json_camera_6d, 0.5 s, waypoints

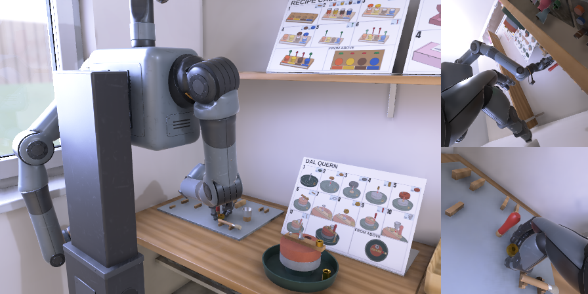R 0 268 1424, 2 97 24, 75 -18 64, 34, tips 17 22 124, 26 72 125, 6 72 125, -13 40 67. L -373 220 1260, 33 -52 79, -89 12 45, 96, tips 17 13 122, 29 -106 123, 6 -107 125, -18 -107 121. Base. Camera 614, 0 -97 -23
{"right": {"position": [0.000, 0.268, 1.424], "rotation": [-0.663, -0.164, 0.731, 0.749, -0.176, 0.639], "gripper": 0.034, "thumb": [0.017, 0.022, 0.124], "index": [0.026, 0.072, 0.125], "middle": [0.006, 0.072, 0.125], "ring": [-0.013, 0.040, 0.067]}, "left": {"position": [-0.373, 0.220, 1.260], "rotation": [0.326, 0.848, 0.417, -0.887, 0.122, 0.446], "gripper": 0.096, "thumb": [0.017, 0.013, 0.122], "index": [0.029, -0.106, 0.123], "middle": [0.006, -0.107, 0.125], "ring": [-0.018, -0.107, 0.121]}, "base": [0.000, 0.000, 0.000]}

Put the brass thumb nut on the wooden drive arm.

{"right": {"position": [0.000, 0.272, 1.425], "rotation": [-0.656, -0.172, 0.735, 0.754, -0.181, 0.631], "gripper": 0.034, "thumb": [0.017, 0.021, 0.124], "index": [0.026, 0.072, 0.125], "middle": [0.006, 0.073, 0.124], "ring": [-0.013, 0.040, 0.067]}, "left": {"position": [-0.373, 0.220, 1.260], "rotation": [0.327, 0.848, 0.417, -0.887, 0.122, 0.446], "gripper": 0.096, "thumb": [0.017, 0.013, 0.122], "index": [0.029, -0.106, 0.124], "middle": [0.006, -0.107, 0.125], "ring": [-0.018, -0.107, 0.121]}, "base": [0.000, 0.000, 0.000]}
